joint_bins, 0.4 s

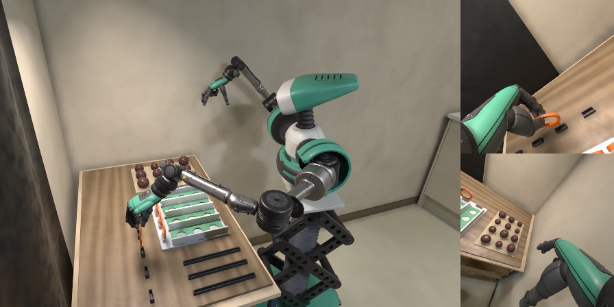R joints -43 83 96 117 94 -98 20, 365 -417 1192, 0 0 -100, 100 0 0, 96, tips 15 -12 123, 23 106 124, 6 106 125, -10 40 67, -21 39 60. L joints 91 46 -79 84 50 -70 56, 672 257 996, 11 3 -99, -96 -25 -11, 1, tips 14 -35 124, 24 -50 125, 7 -53 125, -9 -40 59, -21 -40 54. Torso joints 242. Base. Camera 501 1096 1681, -13 -88 -45, -99 12 4

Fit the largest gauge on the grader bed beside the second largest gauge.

128 128 128 128 128 128 128 255 128 128 128 128 128 128 128 128 128 128 128 128 128 128 128 150 108 134 122 137 100 127 0 128 128 128 128 128 128 128 128 128 127 127 127 128 127 127 128 128 128 128
